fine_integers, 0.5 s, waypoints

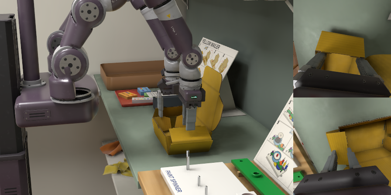R 420 -190 103, -1 9 -100, 3 100 9, 33. L 432 26 78, 0 1 -100, 100 -4 0, 92. Base. Camera -5 -1613 584, 19 95 -26, 98 -21 -2
42022,-19029,10271,-516,-31281,-1455,3315,43223,2649,7811,-22594,-21778,-130,9236,0,0,0

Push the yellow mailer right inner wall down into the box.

42132,-23024,9249,-352,-30231,-8570,5222,42911,2507,6947,-22584,-21768,-121,5873,-9,-6,2
